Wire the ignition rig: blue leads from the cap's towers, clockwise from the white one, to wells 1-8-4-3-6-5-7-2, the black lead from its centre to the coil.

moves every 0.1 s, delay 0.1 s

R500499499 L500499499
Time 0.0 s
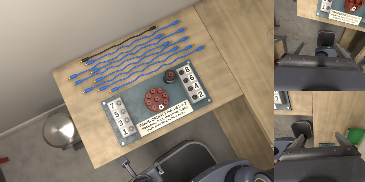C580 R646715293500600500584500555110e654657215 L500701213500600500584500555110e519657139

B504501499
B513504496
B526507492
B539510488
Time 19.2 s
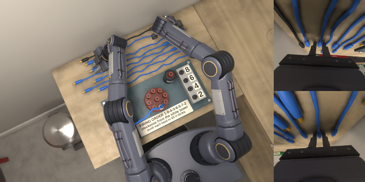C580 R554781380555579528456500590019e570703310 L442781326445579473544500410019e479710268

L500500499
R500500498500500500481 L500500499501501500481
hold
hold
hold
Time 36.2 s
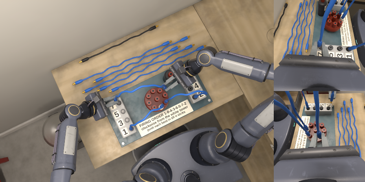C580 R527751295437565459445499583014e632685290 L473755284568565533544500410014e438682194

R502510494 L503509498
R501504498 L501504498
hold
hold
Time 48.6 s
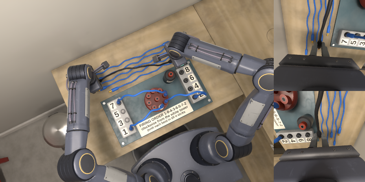C580 R537754329502600502455499589014e602676294 L453755303516598509547501412014e451679225

R483483485493501514500e512502499 L517479470509501482500
R483483487494501513500 L517481471509502482500
R483485488494501512500 L515485472509502482500
R483487488494501512500 L513489472508503482500
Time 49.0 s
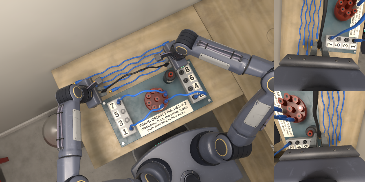C580 R528746322481598491456500590014e608675291 L461746290544587523545500411014e448673202

R484488487494500512500 L512494472508504482500
R486490486495500512500 L512498472508505482500
R489491485495499511500 L512502472508505482500
R491491485495499511500 L512505474507505482500
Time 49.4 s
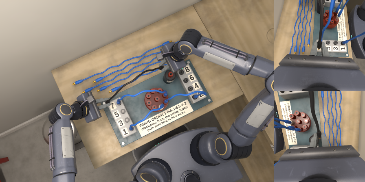C580 R523742317467593484456500590014e611676291 L465745280564572528540500408014e447673193

R494492484494499512500 L516509476507505482500
R497493483493499513500 L521512478507505482500
R502495485493499513500 L531511485506503484500e482520492
R508497489493499514500 L544509495505500487500
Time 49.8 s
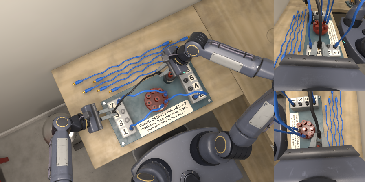C580 R520739310449582475455500589014e619677289 L475749270583547530534500406014e439681186

R514498494493499514500 L552504506503496492500
R518499500494500512500 L554499514501493496500
R518501504495500510500 L552495520500491500500
R518504506495500509500 L552494523499490503500
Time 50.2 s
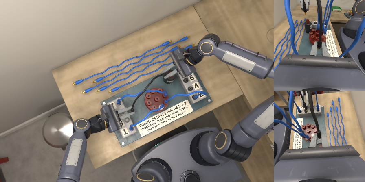C580 R527739310436570468455499589014e629682288 L497750275584539538542500409014e438682189

R518507507496501507500e520519504 L550495525498490504500
R517510508497501506500e519519504 L547498525498490505500
R514515507497501505500e515518505 L539503522498491504500
R510518504498501504500 L526509515499493503500
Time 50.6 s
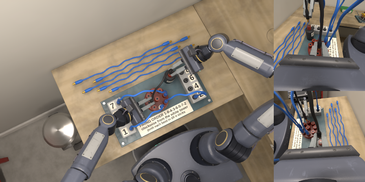C580 R534743313429561465456500590014e637689290 L517750285575546547553500415014e440680200

R505514501 L513510508499496502500
hold
R500500499
L500499499
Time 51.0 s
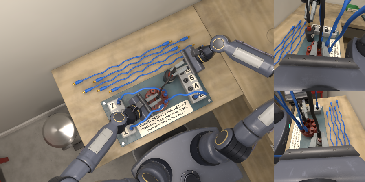C580 R535747314428560465456500590014e639692290 L520752287573547550556500417014e439682204

hold
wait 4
R499500499
L500499500
hold
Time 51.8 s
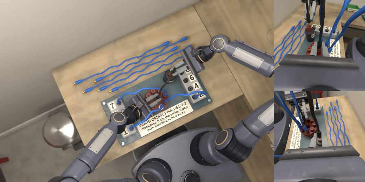C580 R535747314428560465456500590014e639692291 L520752287573547550556500417014e439682204

hold
hold
R500500500500499501500 L499501498501500499500
R500501500499499501500 L499502497
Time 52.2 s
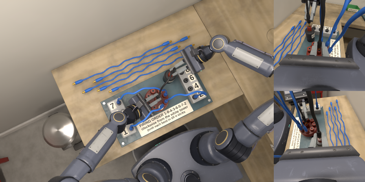C580 R535747314428560465456500590014e639692291 L520752288573547550556500417014e440682204

R500503500 L500504498
R500505499 L500505499
R500506499 L500506499
R500505499 L500505499
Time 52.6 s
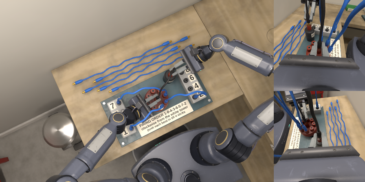C580 R535749314428559464455500590014e639694292 L520754287574546550556500417014e437685205

R500504499
hold
L500501500
hold
L500502500
R500506500 L500506500
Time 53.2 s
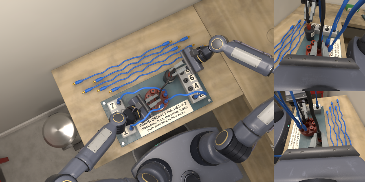C580 R535750314428559464455500589014e639694292 L520755287574546550556500417014e436686205

R500510499 L500510500
R500513499 L500513500
R500515499 L500515500
R500513499 L500512500
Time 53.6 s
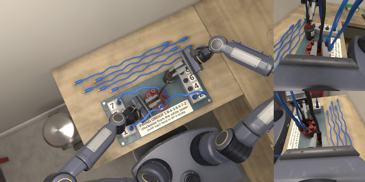C580 R535753314427558464455500590014e639696294 L520758287574545550556500417014e433691207

R500510499 L500511500
R500507500 L500507500
R500503500 L500503500
R500500500 L500500500
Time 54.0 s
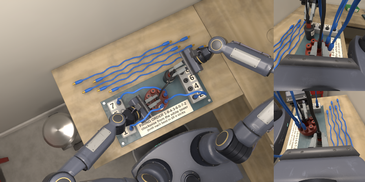C580 R535753314427558464455500590014e639696294 L520758287574544550556501417014e433691207

R500498500 L500498500
R500497500
hold
hold
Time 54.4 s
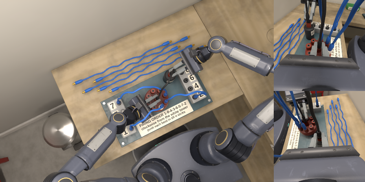C580 R535753314428559463455501589014e639695293 L520758287573546550556500417014e435688206

R500497499501501501510 L499497500501500500510
R500497499501501501505 L499497499501500500505
hold
R501499500500500500500
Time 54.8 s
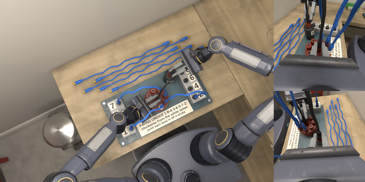C580 R534752314428559464456500590022e639695293 L520758287573547549556500417014e435688206

hold
R500500499
L501500499
hold
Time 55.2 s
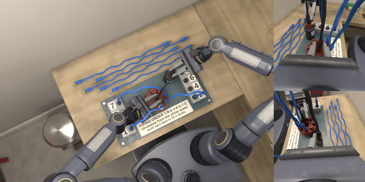C580 R535752314428559464456500590019e639695293 L519757287573546550556500417021e435688206

hold
hold
R504498500 L494499496500501499500
R510496503500500499500 L484496490501502499500
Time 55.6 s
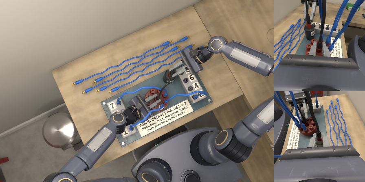C580 R535752315428559464456500590019e639695293 L519757287574546549556500417019e435688205

R514496505501499497500 L472495484502504498500
R514500506503499495500 L461498478502507497500e500495469
R513505506504499493500 L453502476501509497500e501497473
R512509506505499491500 L451503475501509498500e501497478
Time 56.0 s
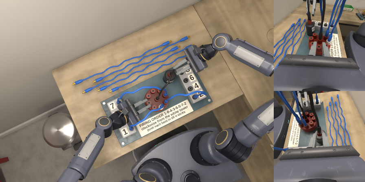C580 R541752317432565466455500589019e639692290 L503756279580542544548500412019e435686193

R510510508506499488500 L453504476499508502500e506492483
R507510510508499486500 L458504477496506509500e514484488
R505509511508500484500 L466502481493504514500
R503506511508500484500 L476501486492501516500
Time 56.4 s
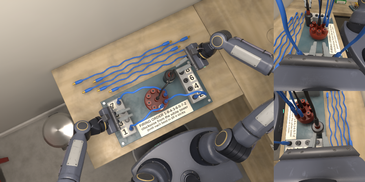C580 R544756322447580472454500589019e633686290 L485758269578552534540500408019e440680187

R501503511508500486500 L484500491492499517500
R501502511507500487500 L488500494492497518500
R501502511507500487500 L490499497492497518500
R500501511507500487500 L491500499492497518500
